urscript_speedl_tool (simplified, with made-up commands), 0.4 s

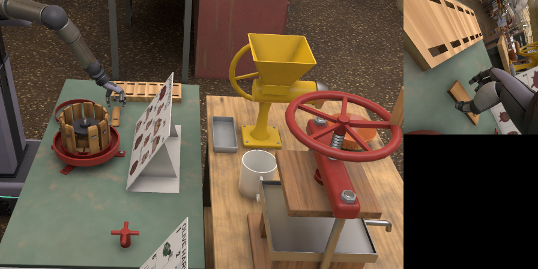R -302 1190 1755, 2 97 -24, 100 0 8, 32, tips 12 9 104, 13 70 105, 5 37 62, -9 34 55. Base. Camera 1225, 4 60 80, 100 -6 0

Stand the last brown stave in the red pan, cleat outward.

speedl(in_tool([-0.023, 0.001, 0.000, 0.00, 0.05, 0.00]), a=5)
rq_move(150)
set_thumb([0.000, 0.002, 0.001])
set_index([0.000, -0.002, 0.001])
set_middle([0.000, 0.000, 0.000])
set_ring([0.000, 0.000, 0.000])
set_base([0.000, 0.000, 0.000])
